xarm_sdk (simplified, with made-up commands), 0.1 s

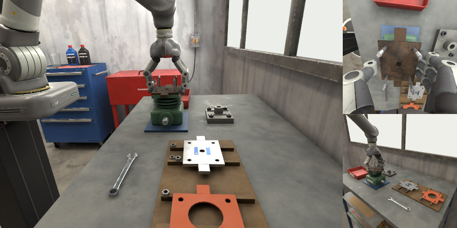R 564 46 146, 0 0 -100, 100 -6 0, 96, tips 0 -64 176, 30 56 178, 0 56 178, -30 56 178. Camera 608 -696 308, -4 94 -35, 100 3 -5
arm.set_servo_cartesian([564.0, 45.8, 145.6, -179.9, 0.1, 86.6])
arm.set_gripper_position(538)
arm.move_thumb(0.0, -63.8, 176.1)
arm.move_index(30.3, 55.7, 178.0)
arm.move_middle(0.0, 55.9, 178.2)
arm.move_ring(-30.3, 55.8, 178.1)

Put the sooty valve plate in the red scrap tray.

arm.set_servo_cartesian([563.6, 45.9, 145.5, -180.0, 0.1, 86.6])
arm.set_gripper_position(440)
arm.move_thumb(0.0, -34.5, 174.2)
arm.move_index(30.3, 37.5, 177.0)
arm.move_middle(0.0, 38.6, 177.2)
arm.move_ring(-30.3, 38.6, 177.2)
